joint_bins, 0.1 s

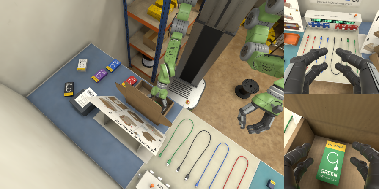R joints -12 -22 51 65 13 -63 113, 593 -98 859, 64 9 -76, 14 -99 0, 83, tips 18 -50 147, 18 50 147, -18 49 147, -18 -50 147. L joints 17 -24 80 80 52 -115 113, 571 285 1143, 69 -5 -72, -7 -100 0, 15, tips 18 16 147, 18 -16 146, -18 -16 147, -18 16 147. Torso joints 764. Base. Camera 909 -23 1763, -36 -18 -91, -49 87 2

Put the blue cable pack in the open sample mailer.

131 123 133 139 135 114 129 169 128 128 128 128 128 128 128 128 128 128 128 128 128 128 128 128 128 128 128 31 128 128 128 128 128 128 128 128 128 128 128 128 127 128 128 128
